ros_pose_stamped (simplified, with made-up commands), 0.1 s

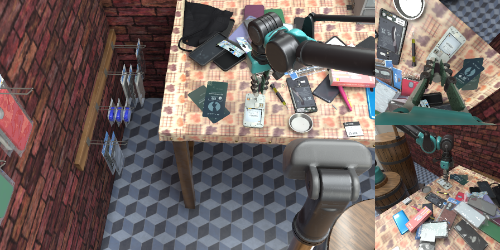R 302 610 81, -1 -3 -100, -92 40 0, 13. Camera -354 90 1116, 32 46 -83, 76 -65 -7
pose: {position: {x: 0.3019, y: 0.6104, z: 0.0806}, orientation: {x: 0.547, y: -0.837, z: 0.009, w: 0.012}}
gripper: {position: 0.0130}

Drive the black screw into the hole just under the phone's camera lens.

pose: {position: {x: 0.2997, y: 0.6125, z: 0.0781}, orientation: {x: 0.314, y: -0.949, z: 0.006, w: 0.015}}
gripper: {position: 0.0000}
